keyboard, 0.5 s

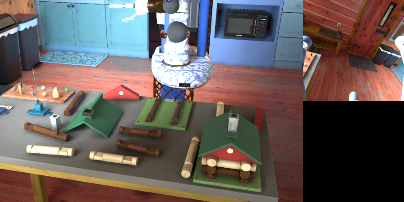R -147 305 1634, -93 7 36, 36 14 92, 142, tips 0 -82 147, 71 41 147, -71 41 147. Base. Camera 710, 0 44 90, 100 0 0

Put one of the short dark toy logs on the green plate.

B 52 -92 -4.7
